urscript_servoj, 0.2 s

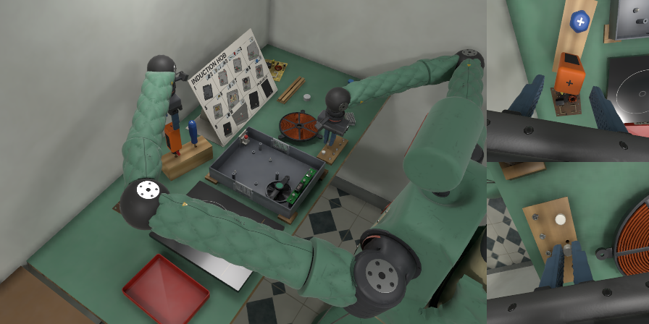R joints 81 76 -90 136 -98 85 -35, 519 -348 53, 0 0 -100, 99 10 0, 13. L joints 106 28 -100 81 -76 89 -51, 898 98 252, -1 0 -100, -98 21 0, 64. Torso joints 586. Base. Camera 1 787 1289, 42 -51 -75, -76 -64 0
servoj([1.4181, 1.3346, -1.5748, 2.3812, -1.7142, 1.4850, -0.6191]) # right
rq_move(225) # right
servoj([1.8437, 0.4970, -1.7479, 1.4126, -1.3293, 1.5610, -0.8850]) # left
rq_move(107) # left
set_torso([0.586])
set_base([0.000, 0.000, 0.0000])

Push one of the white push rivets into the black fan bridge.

servoj([1.4968, 1.2632, -1.5676, 2.3960, -1.6419, 1.5379, -0.5386]) # right
rq_move(255) # right
servoj([1.8425, 0.4974, -1.7482, 1.4116, -1.3296, 1.5601, -0.8863]) # left
set_base([0.000, 0.000, 0.0005])
